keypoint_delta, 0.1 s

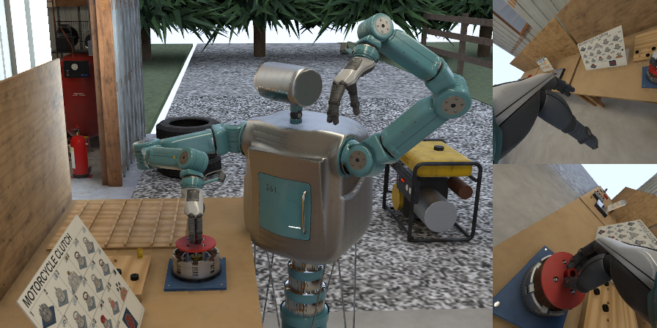R -141 658 1532, -1 100 0, 0 0 -100, 17, tips 15 29 125, 24 60 125, 6 62 125. L 237 280 1400, 0 100 0, 63 0 78, 96, tips 15 12 123, 21 -106 124, 4 -106 125. Base. Camera 776, 0 28 96, 100 0 0

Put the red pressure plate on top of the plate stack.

R500515501499500485499500514t501516496i498494498m500491496 L500500500 B500500500
